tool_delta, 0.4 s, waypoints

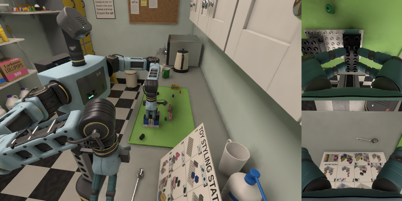R -105 414 223, 0 100 0, 12 0 99, 112, tips 19 -95 113, 19 94 113, -19 94 113, -19 -94 113. L 3 578 681, 0 100 0, -10 0 -100, 20, tips 19 18 108, 19 -18 108, -19 -18 108, -19 18 108. Base. Camera 636, 0 55 83, 100 0 0

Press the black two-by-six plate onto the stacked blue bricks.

R500500500500500500500i500500500m500500500r500500500 L498499506500500500485t500496498i500506497m500506497r500494497 B500500500
